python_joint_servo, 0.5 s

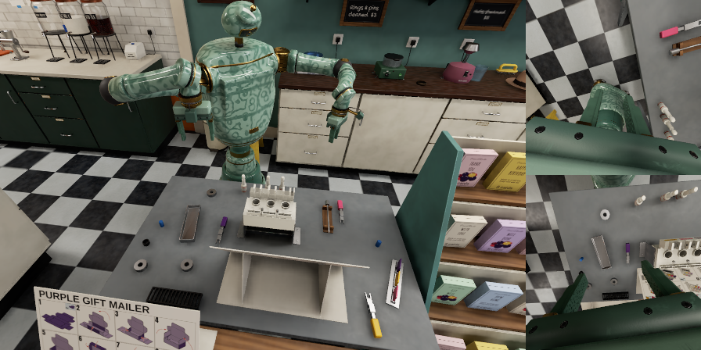R joints 141 79 -114 121 -120 132 -150, 343 -378 391, 0 0 -100, 59 81 0, 87. L joints 92 41 -89 97 122 -108 -75, 491 199 238, 0 -1 -100, 25 -97 0, 34. Torso joints 384. Base. Camera 1063 -657 858, -59 47 -66, 61 79 1
right.servo_j([2.466, 1.375, -1.986, 2.104, -2.088, 2.301, -2.613])
right.gripper.move(0.087)
left.servo_j([1.598, 0.708, -1.548, 1.685, 2.138, -1.892, -1.302])
left.gripper.move(0.034)
torso.move(0.384)
base.move(0.000, 0.000, 0.000)

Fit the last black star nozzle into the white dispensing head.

right.servo_j([2.322, 1.606, -2.068, 2.030, -2.269, 2.147, -2.469])
right.gripper.move(0.063)
base.move(0.000, 0.000, 0.001)
